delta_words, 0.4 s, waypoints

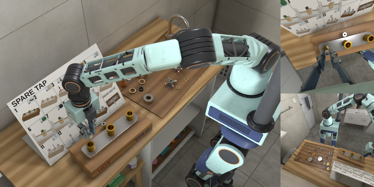R -189 954 629, 1 100 1, 71 -1 70, 18. Base. Camera 1126, -1 76 65, 100 1 0

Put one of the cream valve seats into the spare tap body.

R left 6 down 30 near 14 tipnear 1 close 8 B500500500
